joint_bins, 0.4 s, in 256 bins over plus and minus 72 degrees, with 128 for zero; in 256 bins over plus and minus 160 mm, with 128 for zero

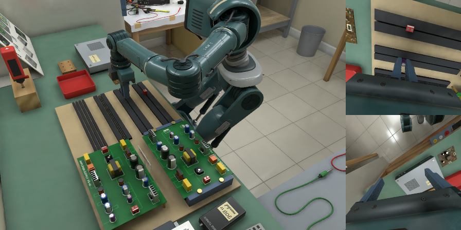R joints 116 55 -98 112 -71 97 -122, 401 -229 208, 0 0 -100, 0 100 0, 110. L joints 84 52 -88 113 -95 88 -99, 421 207 52, 1 -1 -100, -35 94 -1, 11. Torso joints 335. Base. Camera 371 1035 656, -12 -74 -66, -99 15 0

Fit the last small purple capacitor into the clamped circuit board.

128 128 128 128 128 128 128 255 132 149 134 144 135 134 160 1 128 128 128 128
